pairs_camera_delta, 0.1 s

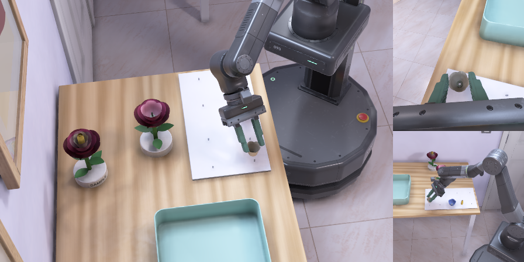R 150 36 1732, 32 92 21, -90 36 -24, 35. Camera 1477, -4 -61 -79

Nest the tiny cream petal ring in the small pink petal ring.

position x=-31 y=-24 z=-18 rotation rx=+0.2 ry=+1.8 rz=+2.4 grip=-6
